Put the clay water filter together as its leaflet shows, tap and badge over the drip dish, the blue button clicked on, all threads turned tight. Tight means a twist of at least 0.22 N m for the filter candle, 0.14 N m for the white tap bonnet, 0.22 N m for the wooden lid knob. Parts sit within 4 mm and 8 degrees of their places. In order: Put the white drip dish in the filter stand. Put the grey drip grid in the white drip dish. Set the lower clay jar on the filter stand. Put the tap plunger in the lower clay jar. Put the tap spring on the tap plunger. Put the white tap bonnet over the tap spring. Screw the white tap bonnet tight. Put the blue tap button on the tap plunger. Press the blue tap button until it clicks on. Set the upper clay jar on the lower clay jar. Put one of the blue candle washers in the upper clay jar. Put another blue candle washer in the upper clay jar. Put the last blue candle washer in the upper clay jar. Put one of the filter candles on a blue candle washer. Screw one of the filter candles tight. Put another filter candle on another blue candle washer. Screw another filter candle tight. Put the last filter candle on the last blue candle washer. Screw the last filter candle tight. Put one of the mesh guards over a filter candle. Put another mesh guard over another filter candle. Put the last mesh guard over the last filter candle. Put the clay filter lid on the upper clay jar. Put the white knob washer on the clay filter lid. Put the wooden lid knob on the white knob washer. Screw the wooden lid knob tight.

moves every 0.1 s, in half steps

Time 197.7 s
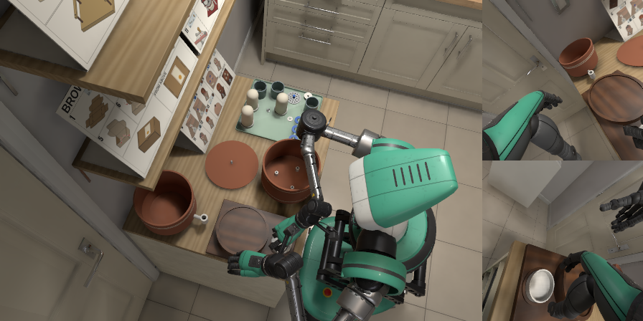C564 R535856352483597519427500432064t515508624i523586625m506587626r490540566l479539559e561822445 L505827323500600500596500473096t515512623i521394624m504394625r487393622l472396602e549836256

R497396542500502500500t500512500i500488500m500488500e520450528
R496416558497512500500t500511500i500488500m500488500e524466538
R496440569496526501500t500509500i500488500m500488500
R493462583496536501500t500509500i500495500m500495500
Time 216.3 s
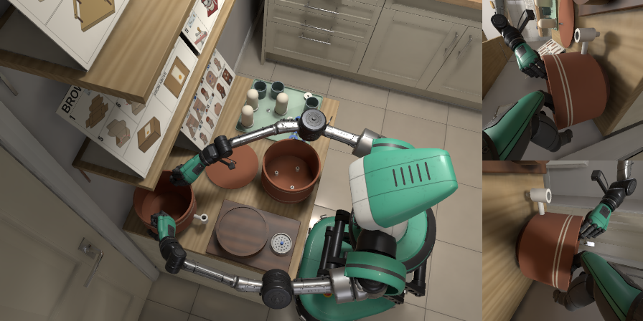C564 R438851412423557528466500406025t514527624i524567625m506567625r490541565l478539560e562823446 L420851362423557528466500406026t515474624i524433625m507432625r490460566l479461560e525838306

Rt501503500i500499500m500497500 Lt500498500i500501500m500502500
Rt501506500i500496500m500495500 Lt500496500i500503500m500504500
hold
Rt500505500i500496500m500495500 Lt500497500i500503500m500504500
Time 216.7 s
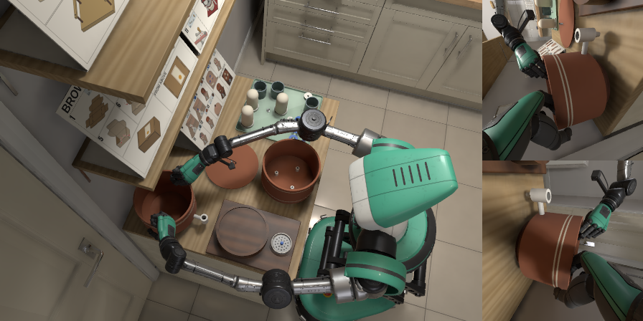C564 R438851412423557528466500406016t515532624i524563625m506562625r490541565l478539560e562823446 L420851362423558528466500406020t515470624i524435625m507436625r490460566l479461560e525838306

Rt500504500i500496500m500495500 Lt500497500i500503500m500504500
Rt500504500i500496500m500495500 Li500503500m500504500
Rt500505500i500496500m500495500 Lt500497500i500503500m500504500
Rt500505500i500496501m500500499 Lt500497500i500503500m500505500
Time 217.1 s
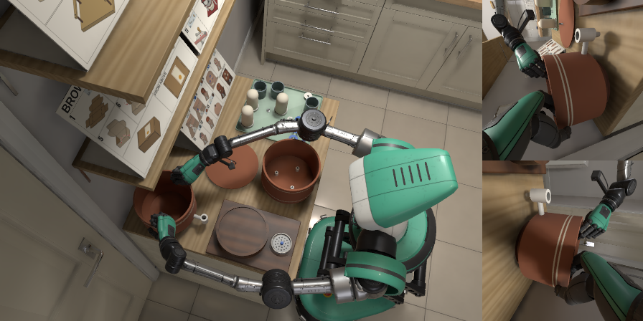C564 R438851411423557528466500406007t515537625i524559625m506558626r490541565l478539560e562823446 L420851362423558528466500406013t516467624i524439625m507440625r490460566l479461560e525838306

Rt500505500i500496500m500501499 Lt500497500i500504500m499500500
Rt500505498i499498499m500495498 Lt499497501
Rt501517493i498492496m500489496r500500498l501500498 Lt499497500i500502500
Rt502522490i497488495m499486494r500500497 Lt500496500i500499500m500499500
